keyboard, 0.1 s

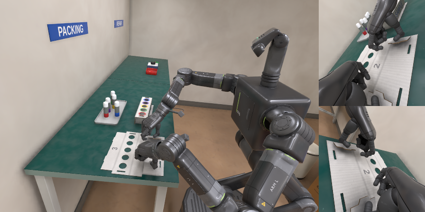R 6 546 673, -9 99 -10, -74 -13 -66, 24, tips 18 20 106, 17 75 108, 6 44 74, -10 40 66, -21 39 60. L 1 546 527, -9 99 10, 68 13 -72, 25, tips 18 -20 106, 16 -75 108, 6 -44 74, -10 -40 66, -22 -40 60. Base. Camera 1366, 5 46 88, 99 -10 0

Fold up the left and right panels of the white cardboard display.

R> f1 s1 thumb -1 -1 1 L> f1 w1
